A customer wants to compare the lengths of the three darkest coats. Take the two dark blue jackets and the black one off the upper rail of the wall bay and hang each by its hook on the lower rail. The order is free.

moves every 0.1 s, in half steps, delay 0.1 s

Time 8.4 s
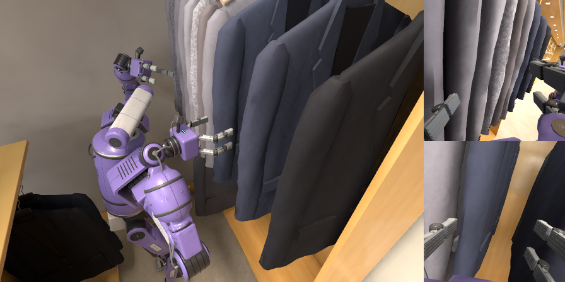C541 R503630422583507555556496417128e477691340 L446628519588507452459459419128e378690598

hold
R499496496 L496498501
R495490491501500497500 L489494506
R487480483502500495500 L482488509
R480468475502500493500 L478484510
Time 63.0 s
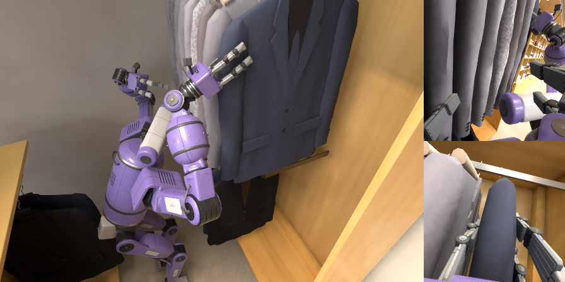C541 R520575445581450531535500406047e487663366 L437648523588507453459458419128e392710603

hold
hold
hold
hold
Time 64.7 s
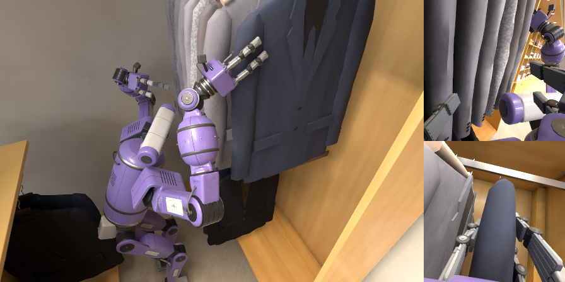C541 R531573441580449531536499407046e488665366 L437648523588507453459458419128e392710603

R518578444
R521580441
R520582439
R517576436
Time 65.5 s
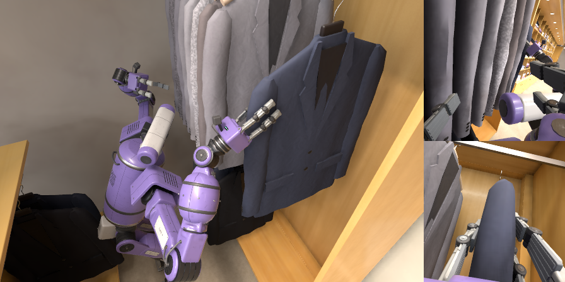C541 R541609415578445531537501407046e470695337 L437648523588507453459458419128e392710603

R521570429501504497500
R516568432e475592484
R517568443
R517572453e506618504
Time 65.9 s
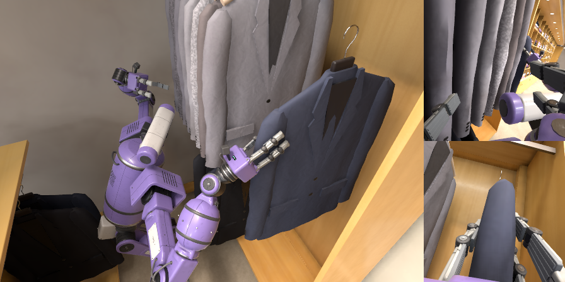C541 R545626399579447530536500407046e457711330 L437648523588507453459459419128e392710603

R515584460e512628515
R507584468e513636523
R501586474e523660539
R501588480e521666552
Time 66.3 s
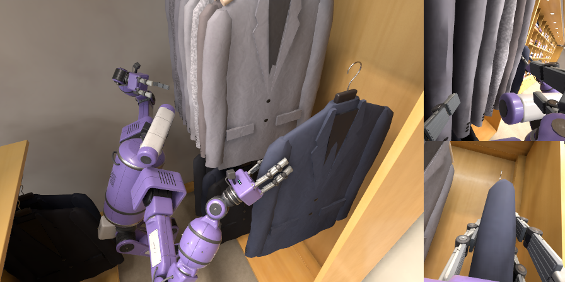C541 R549646391581449531535499406046e453731331 L437648523588507453459459419128e392710603

R504594492e500642553
R497598499e485626559
R492596501e479624565
R494594500e469616567
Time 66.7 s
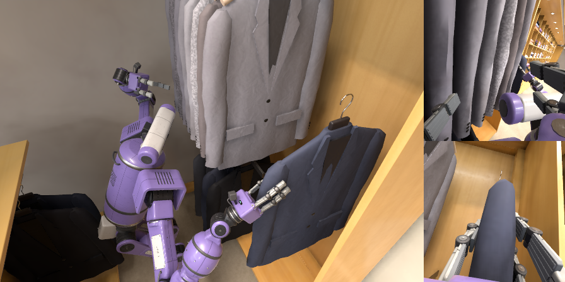C541 R550670390581450531536500407046e450758339 L437648523588507453459458419128e392710603

R501600497e456594561
R501602497
R496600500
R492598501
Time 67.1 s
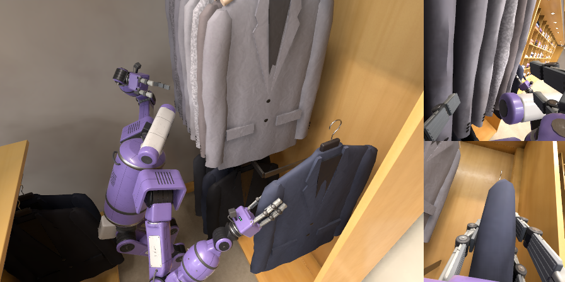C541 R550693390579446530536500407046e438775349 L438648523588507453459458419128e392710603

R496598501
R500600500e452508513
R498600501
R496600500
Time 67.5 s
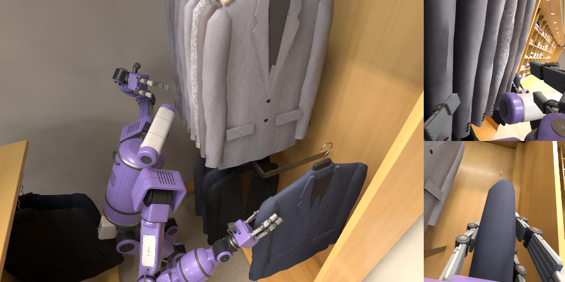C541 R550717390578446530536500407046e425778352 L437648523588507453459458419128e392710603

R496600500
R498598501e490496497
R499598503
R498598501e508502499
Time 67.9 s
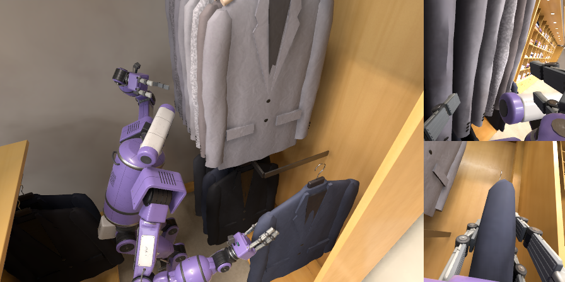C541 R549741390579446530535500407046e419776352 L437648523588507453459458419128e392710603

R498598501e516502498
R498596501
R498586501
R498574501e527512505
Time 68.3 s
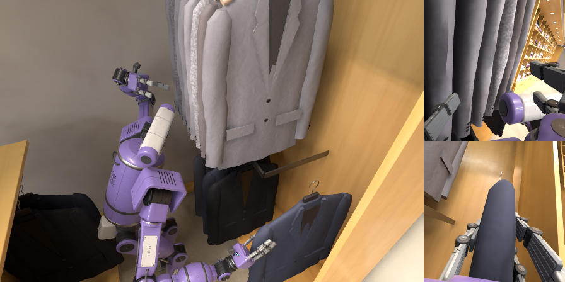C541 R549767390579447530536500407046e421777352 L437648523588507453459458419128e392710603

R499550503e529510502
R500528500
R500506500
R498496501
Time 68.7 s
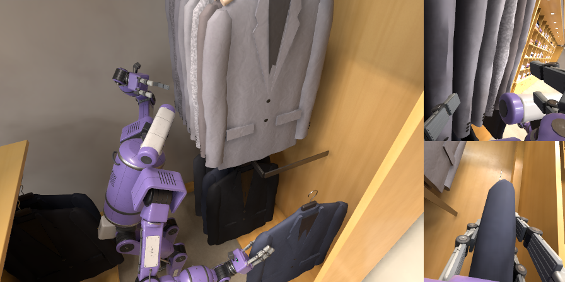C541 R549776390581449531536501407046e423777351 L437648523588507453459458419128e392710603

hold
hold
R498504505503500486500
R494520513500500487500
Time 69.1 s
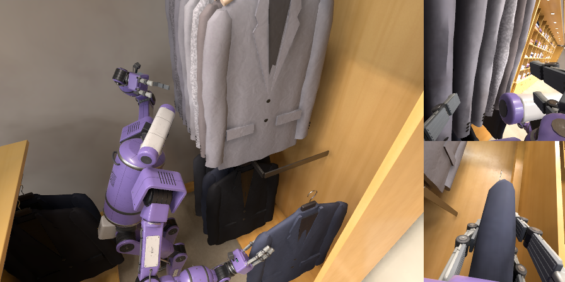C541 R549776390580449531536500407046e423777352 L437648523588507453459458419128e392710603

R491540522495498487500e529516511
R488558530491498488500e537512508
R483576536489498487500e546514509
R481586541485498488500e551518511
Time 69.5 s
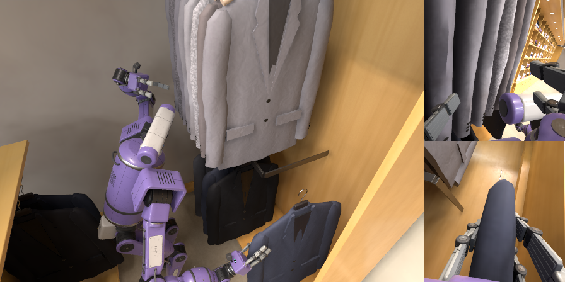C541 R547788395577447535537492407046e428779353 L437648523588507453459458419128e392710603

R480586544483496489500e551520517
R477582547483496487500e551522522
R476578549482498485500e553526528
R476574551479500484500e550530533
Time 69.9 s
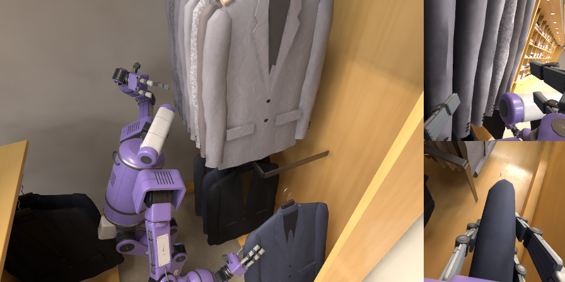C541 R542809405575450544538477410046e437782355 L437648523588507453459458419128e392710603

R476564556479500484500e548526533
R475556560481498483500e540530539
R477534566487498483500e535528536
R479514571494498485500e528524535
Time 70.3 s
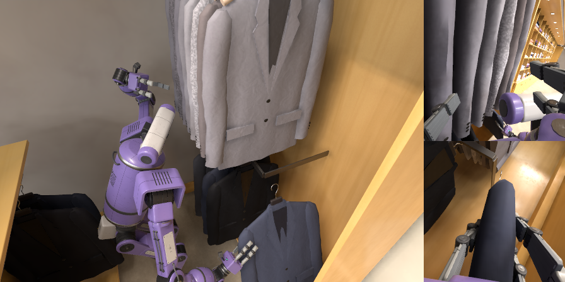C541 R536825419573455552536461415046e445787362 L437648523588507453459458419128e392710603

R481498577e514526538
R480490580505496485500e508532544
R482480583513498483500
R479476589518500485500
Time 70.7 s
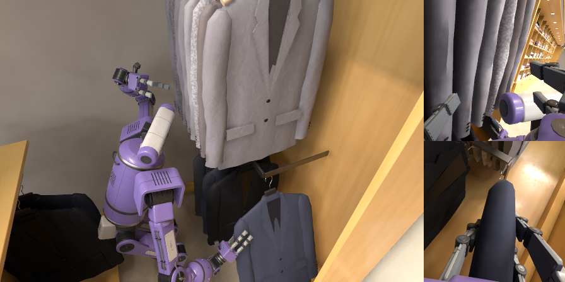C541 R532826434573455551537463415046e444790365 L437648523588507453459458419128e392710603

R476472592523500487500
R474470591525500493500
R474468591527500492500
R474470591526500490500
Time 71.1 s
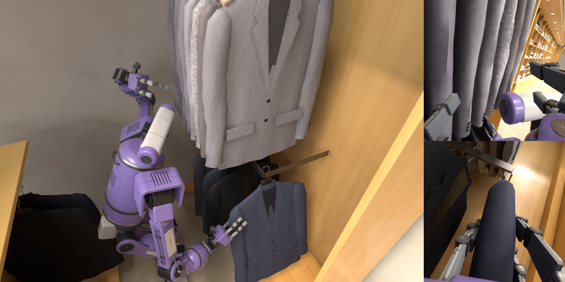C541 R526821456576449540536482408046e439799380 L437648523588507453459458419128e392710603

R477468587526500490500
R480472578524500491500
R478474557519500493500
R476472532512500491500
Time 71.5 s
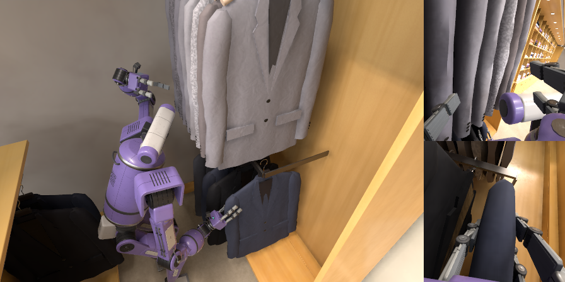C541 R522816472578445531535497406046e437804392 L437648523588507453459458419128e392710603

R471472508507500489500
R467470491
R462476484
R462486484
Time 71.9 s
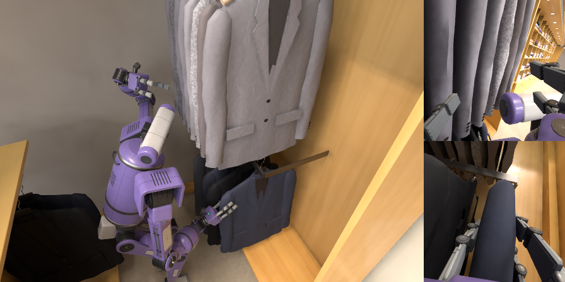C541 R515811473579447530535500406046e431803391 L437648523588507453459458419128e392710603

R468500488e480500503
R476512492e484502508
R480526492506500487500e506504515
R485528493e521506522
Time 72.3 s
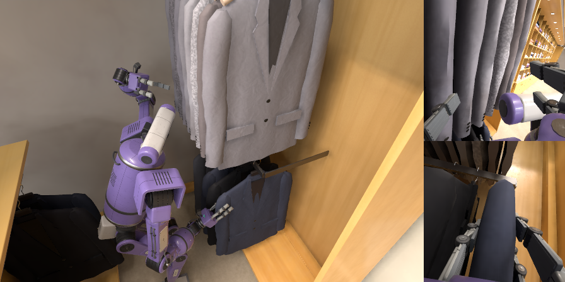C541 R509814471580449531536500407046e424802389 L437648523588507453459458419128e392710603

R492526496505502485500e522506520
R495518498502502489500e514504514
R495510498e509500507
Re510500505
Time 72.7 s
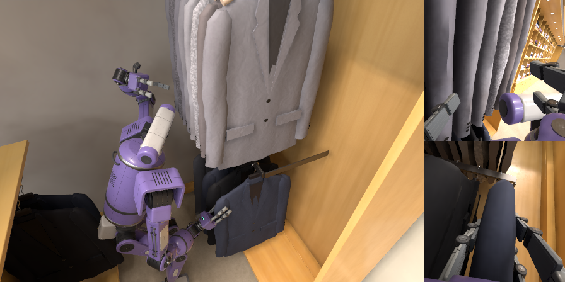C541 R508819470580447530535499406046e425803391 L437648523588507453459458419128e392710603

Re509502501
Re508502499
Re509502501
Re507502502
R492510495502502499529e507502502
Re507502502
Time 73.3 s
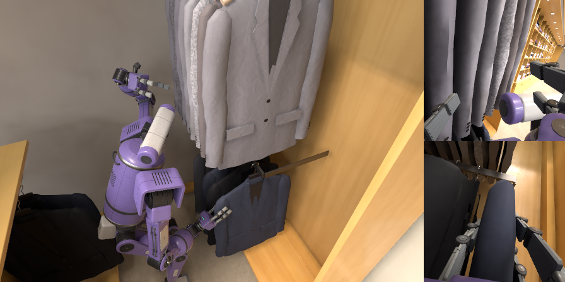C541 R508819470580447530535500406046e425803392 L437648523588507453459458419128e392710603

hold
hold
hold
hold
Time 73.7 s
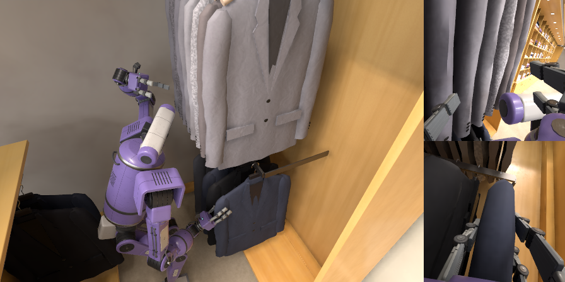C541 R507820470580448530535500406058e425803391 L437648523588507453459458419128e392711603

hold
hold
hold
R495492498
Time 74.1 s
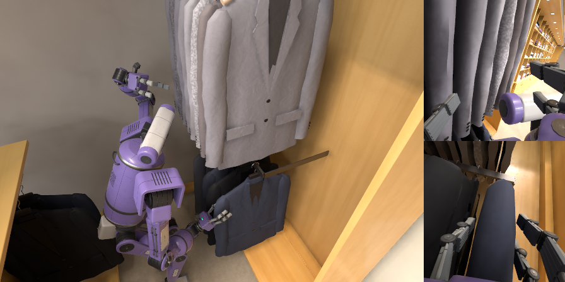C541 R507820470580447529534500406076e426803392 L437648523588507453459458419128e392710603

R488480496501500502500
R478464493
R469450490498498501500
R461436487499498503500
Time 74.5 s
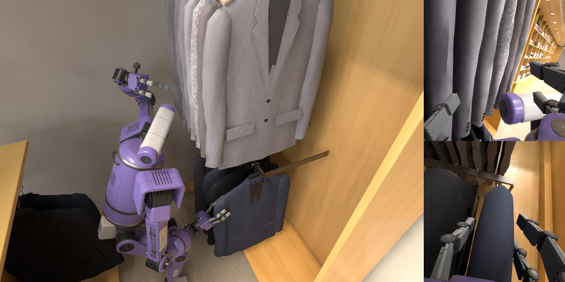C541 R504816469580448529534501406076e422802389 L437648523588507453459458419128e392710603

R456426484499500503500
R458424477499500503500
R462428467499498503504
R474438452498498505500
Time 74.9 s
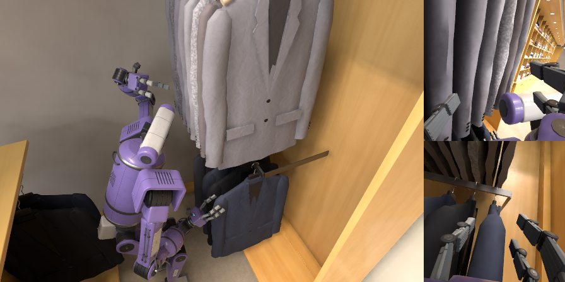C541 R495801465581450530535501406076e412795378 L437648523588507453459458419128e392710603

R486448439496500506507
R494460436498500505500
R498470441498500507500
R501480455
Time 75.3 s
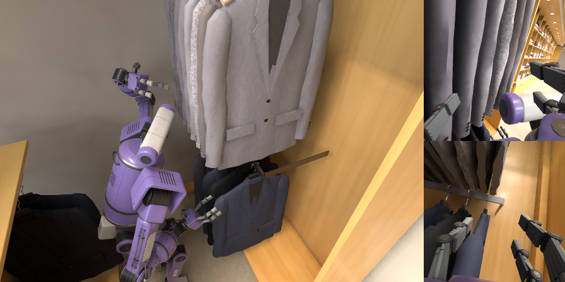C541 R492789453584455532536500407083e405783364 L437648523588507453459458419128e392711603

R500488472501500502500
R501494487500500500500
hold
hold
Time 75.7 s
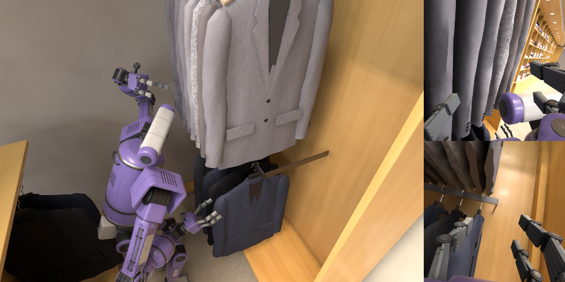C541 R492785446585458533536500407083e404777358 L437648523588507453459458419128e392710603

hold
hold
hold
hold
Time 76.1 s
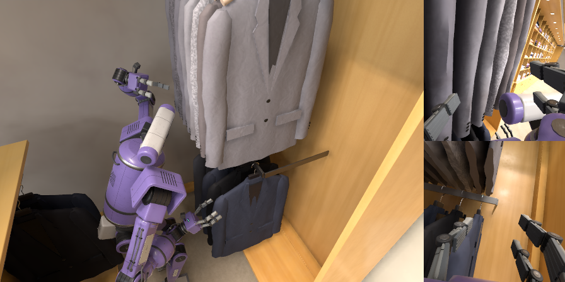C541 R492785446585458532536500407083e404777358 L437648523588507453459458419128e392710603

hold
hold
hold
hold
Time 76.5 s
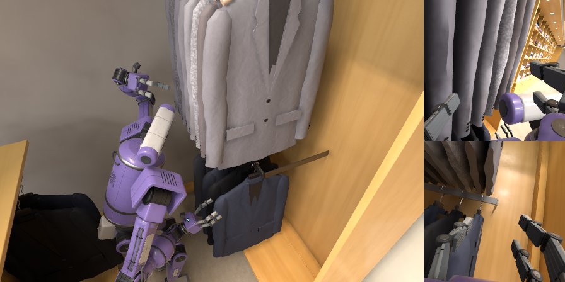C541 R492786446585458532536500407083e404777358 L437648523588507453459458419128e392710603

hold
hold
hold
hold
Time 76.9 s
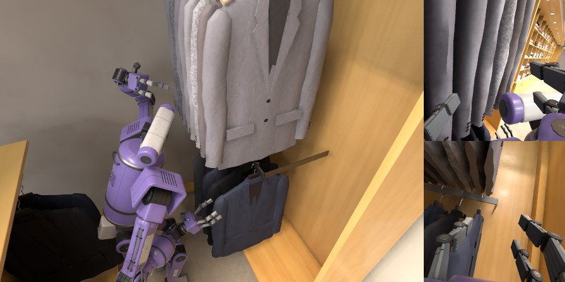C541 R492786446585458532536500407083e404777358 L437648523588507453459458419128e392710603

hold
hold
hold
hold
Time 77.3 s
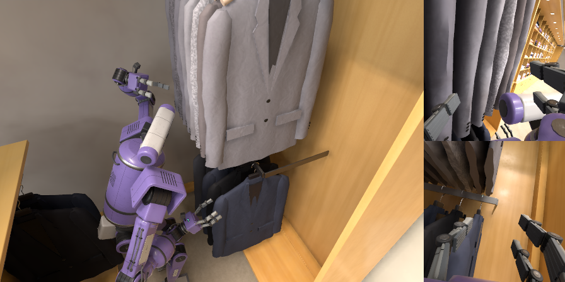C541 R492786446585458532536500407083e404777358 L437648523588507453459458419128e392710603

hold
hold
hold
